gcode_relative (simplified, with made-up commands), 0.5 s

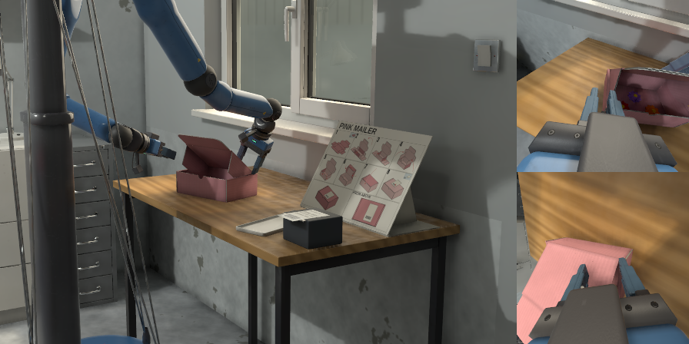R 557 -6 864, -8 48 -87, 43 -77 -47, 58. L 357 170 895, 90 24 -37, 24 -97 -2, 20. Base. Camera -854 -2113 1312, 56 81 -18, 82 -57 0

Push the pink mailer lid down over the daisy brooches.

T1 G91 G1 X0.0 Y0.0 Z0.0 A0.0 B0.0 C0.0 S59.7
T2 G91 G1 X2.2 Y-1.5 Z77.3 A-5.8 B19.5 C-0.5 S0.0
